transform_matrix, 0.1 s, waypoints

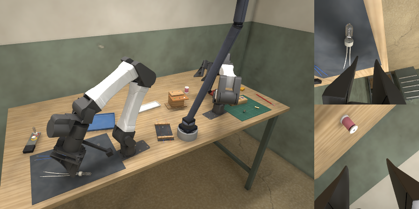R 266 -329 133, 94 10 -34, 10 85 51, 75. L 24 533 56, 7 46 -89, -82 53 21, 33. Camera -570 601 660, 70 -50 -51, -58 -82 2
right matrix: -0.339 0.095 0.936 0.266 0.513 0.852 0.099 -0.329 -0.788 0.514 -0.338 0.133; gripper: 0.075
left matrix: -0.566 -0.822 0.068 0.024 -0.715 0.530 0.456 0.533 -0.411 0.209 -0.887 0.056; gripper: 0.033

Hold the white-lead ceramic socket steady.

left matrix: -0.573 -0.816 0.074 0.023 -0.711 0.540 0.450 0.534 -0.407 0.205 -0.890 0.052
